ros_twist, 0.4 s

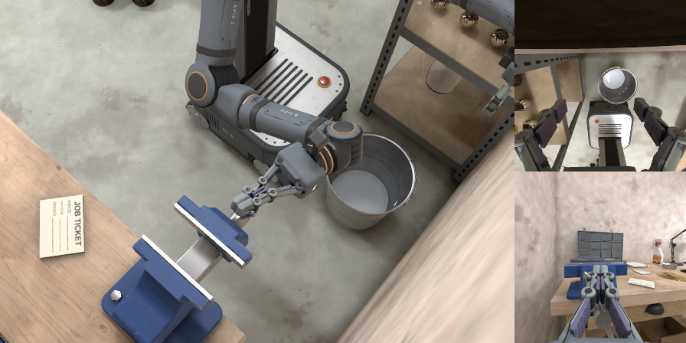R 425 -595 997, -18 -95 26, -98 19 0, 0. L 623 75 715, 0 0 -100, 0 -100 0, 106. Camera 631 -816 1795, -26 32 -91, 75 66 2

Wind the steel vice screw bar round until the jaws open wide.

right_twist: {linear: {x: 0.108, y: 0.003, z: -0.169}, angular: {x: 0.00, y: 0.00, z: 0.00}}
right_gripper: {position: 0.000}
left_twist: {linear: {x: 0.000, y: 0.000, z: 0.000}, angular: {x: 0.00, y: 0.00, z: 0.00}}
left_gripper: {position: 0.106}
